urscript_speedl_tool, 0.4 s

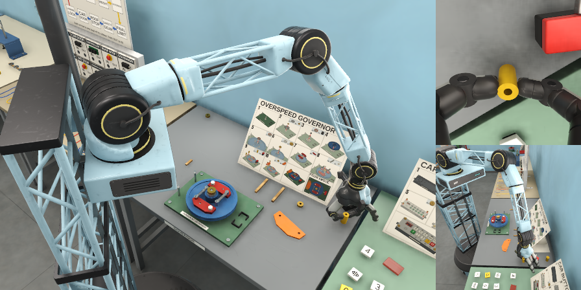R 479 1122 875, 1 100 -1, 98 -1 22, 17, tips 0 -22 157, 30 106 170, 0 18 159, -30 106 170. Base. Camera 1151, 0 66 75, 100 0 0

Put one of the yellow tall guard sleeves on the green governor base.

speedl(in_tool([-0.004, -0.020, -0.040, -0.01, 0.00, 0.02]), a=5)
rq_move(252)
set_thumb([0.000, 0.000, 0.000])
set_index([0.000, -0.015, 0.007])
set_middle([0.000, 0.000, 0.000])
set_ring([0.000, -0.018, 0.008])
set_base([0.000, 0.000, 0.000])
